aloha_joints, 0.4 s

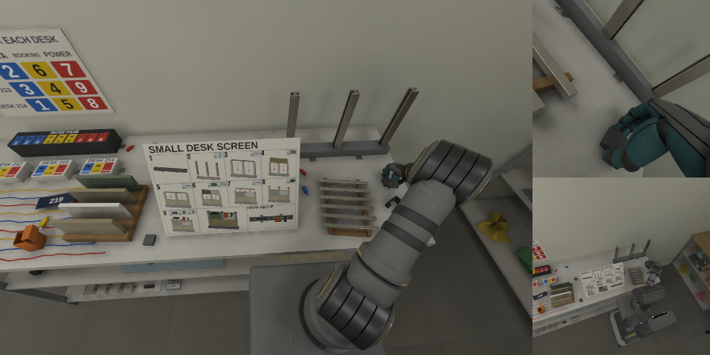R joints 43 46 -6 92 67 30 -102, 466 -323 13, -1 -4 -100, 100 -1 -1, 27, tips 13 20 104, 18 59 105, 3 59 105. Torso joints 581. Base. Camera 13 153 694, 59 -4 -81, -6 -100 0
[0.747, 0.809, -0.102, 1.597, 1.169, 0.531, -1.786, 0.33, 0.013, 0.020, 0.104, 0.018, 0.059, 0.105, 0.003, 0.059, 0.105, 0.581, 0.000, 0.000, 0.000]

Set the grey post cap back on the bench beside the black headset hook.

[0.746, 0.810, -0.102, 1.597, 1.168, 0.531, -1.786, 0.36, 0.013, 0.019, 0.104, 0.018, 0.060, 0.105, 0.003, 0.061, 0.105, 0.581, 0.000, 0.000, 0.000]
